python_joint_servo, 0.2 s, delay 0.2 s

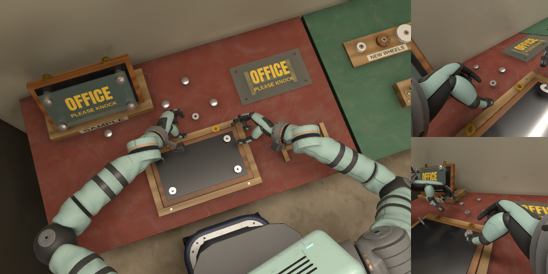R joints 20 43 -28 120 57 -51 79, 457 -89 83, -1 78 -62, 100 0 -2, 27, tips 13 12 105, 13 66 106, 6 37 62. L joints 63 52 -67 103 62 -45 84, 529 54 76, -11 -49 -86, -98 21 0, 29, tips 13 -10 104, 13 -68 105, 6 -36 62. Torso joints 227. Base. Camera 235 101 1163, 21 -9 -97, -32 -95 2
right.servo_j([0.357, 0.746, -0.488, 2.088, 1.000, -0.894, 1.386])
right.gripper.move(0.027)
right.move_thumb(0.013, 0.012, 0.105)
right.move_index(0.013, 0.066, 0.106)
right.move_middle(0.006, 0.037, 0.062)
left.servo_j([1.103, 0.901, -1.173, 1.793, 1.080, -0.787, 1.470])
left.gripper.move(0.029)
left.move_thumb(0.013, -0.010, 0.104)
left.move_index(0.013, -0.068, 0.105)
left.move_middle(0.006, -0.036, 0.062)
torso.move(0.227)
base.move(0.000, 0.000, 0.000)

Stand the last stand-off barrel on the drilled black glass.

right.servo_j([0.363, 0.772, -0.473, 2.106, 1.028, -0.904, 1.397])
right.move_thumb(0.013, 0.012, 0.104)
right.move_middle(0.006, 0.037, 0.061)
left.servo_j([1.116, 0.775, -1.186, 1.597, 1.065, -0.732, 1.405])
left.gripper.move(0.030)
left.move_index(0.013, -0.069, 0.105)
